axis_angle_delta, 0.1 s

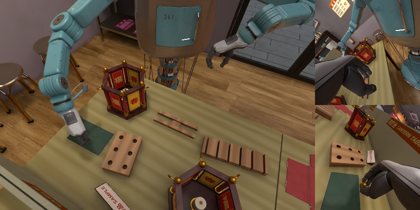R 582 -402 877, 0 -1 -100, 92 39 -1, 12, tips 15 33 124, 23 61 126, 6 59 125. L 360 141 1033, 0 0 -100, 2 100 0, 30, tips 15 -25 125, 24 -69 125, 7 -69 125. Base. Camera 907 -156 1500, -60 6 -80, 7 100 3

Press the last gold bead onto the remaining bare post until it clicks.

right position: -2.6 1.1 3.7; rotation: 0.12 0.03 0.99 4.0; gripper: 0.0; thumb: 0.0 0.6 -0.1; index: 0.0 -0.2 -0.1; middle: 0.0 -0.3 -0.1
left position: 0.0 0.0 0.0; gripper: 3.0; thumb: 0.0 0.0 0.0; index: 0.0 -0.1 0.0; middle: 0.0 -0.1 0.0
